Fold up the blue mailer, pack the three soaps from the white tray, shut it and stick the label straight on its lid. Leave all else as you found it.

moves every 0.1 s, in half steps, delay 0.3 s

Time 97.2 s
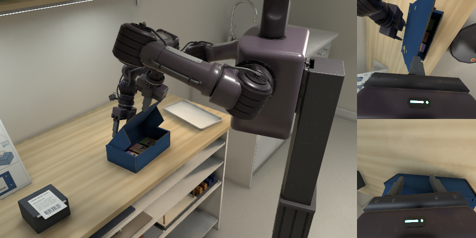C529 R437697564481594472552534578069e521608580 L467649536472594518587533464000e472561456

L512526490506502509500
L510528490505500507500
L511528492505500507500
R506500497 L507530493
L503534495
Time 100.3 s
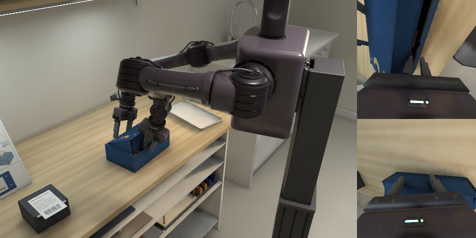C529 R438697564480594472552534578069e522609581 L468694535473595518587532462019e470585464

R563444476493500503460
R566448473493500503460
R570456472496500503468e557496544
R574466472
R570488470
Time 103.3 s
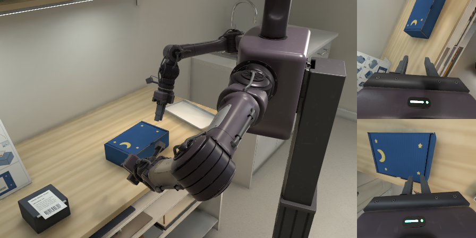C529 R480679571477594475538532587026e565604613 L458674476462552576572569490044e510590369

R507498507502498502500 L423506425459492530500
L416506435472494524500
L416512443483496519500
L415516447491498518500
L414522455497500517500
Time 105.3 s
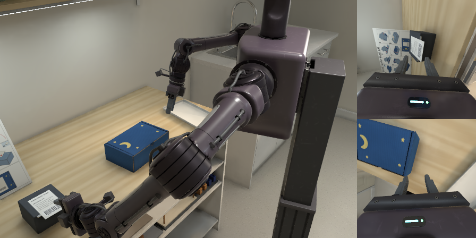C529 R490676584478596485524521595044e575599616 L409683441433543561531590471044e499594376

L471536532e458534536
L470532534
L475516527
L478508523
R504498499 L481506520
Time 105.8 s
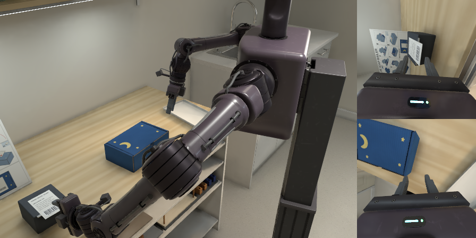C529 R490676584478596485524521595044e575599616 L405688445434543562531590471044e495598380

L490504512
hold
hold
L502496500500500500460
L502496500500500500460
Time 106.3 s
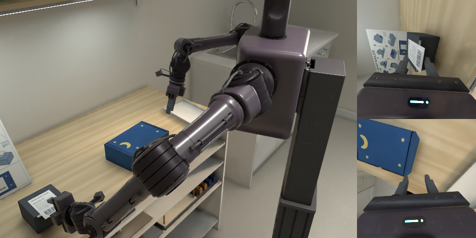C529 R490676584478596485524521595044e575599616 L400690450434543562531590471044e489602385

L502498502500500502460
hold
L504498499500500500463
hold
hold
hold
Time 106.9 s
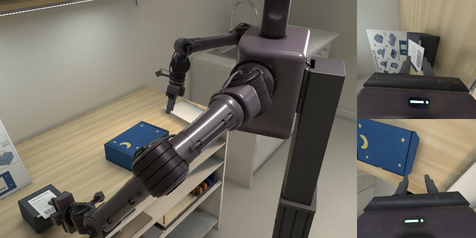C529 R490676584478596485524521595044e575599616 L400690450434542562531591471023e489602386

hold
hold
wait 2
L504498499
hold
hold
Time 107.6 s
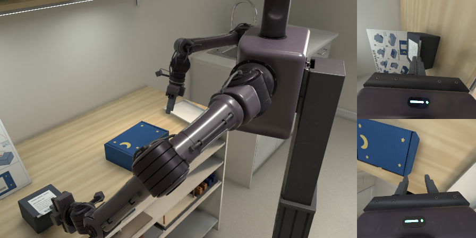C529 R490676584478596485524521595044e575599616 L400690450434542562531591471000e489602385

L499480504
L492462512
L483442517
L482436524500500502500
L502426532503500507500
L526422542509498513500
L546434558511498514500
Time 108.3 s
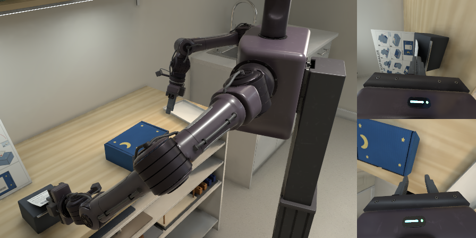C529 R490676584478596485524521595044e575599616 L397682452434542562531591471000e490599384

L556450571511498514500
L560464578510498512500e488506510
L560472580510498512500e479510518
L558482582509498515500
L560494582509498517500
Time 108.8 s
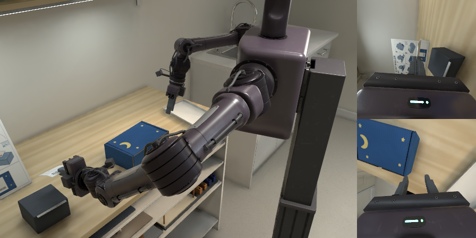C529 R490676584478596485524521595044e575599616 L407665468429530563521595479000e495595379

L560500582509498515500
L558508582506496509500
L557510585503496506500e462548566
L557512585501498504500e465548572
L557512585e473550570
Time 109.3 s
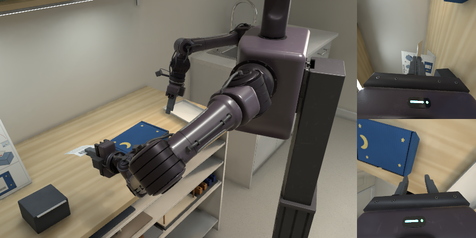C529 R490676584478596485524521595044e575599616 L423663490424515564509599487000e487603387

L557512583500498500500e479552573
L555510583498498498500e486550576
L555510583497498496500e491546579
L557512585497498494500e495544582
L555512585495496493500e502544583
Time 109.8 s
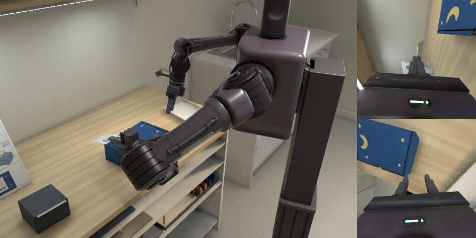C529 R490676584478596484524521595044e575599616 L438666514423514562508599488000e480616406

L555512583494496489500e506538582
L553516584493496483500e509532580
L549520586487494472500
L546520579481492465500
L529510543488494478500
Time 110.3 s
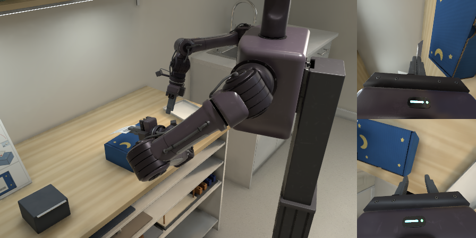C529 R490676584478596484524521595044e575599616 L453670538422523559516597483000e479629429

L510502510497498493500
hold
hold
hold
hold
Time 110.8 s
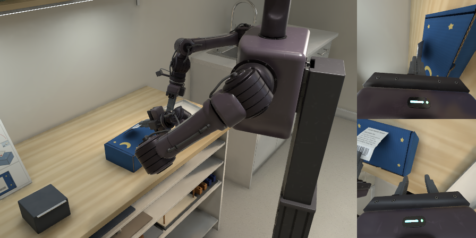C529 R490676584478596484524521595044e575599616 L461674552426543552535590475000e483634442

L505518495
L506536491
L510542488
L512540488
L512540488
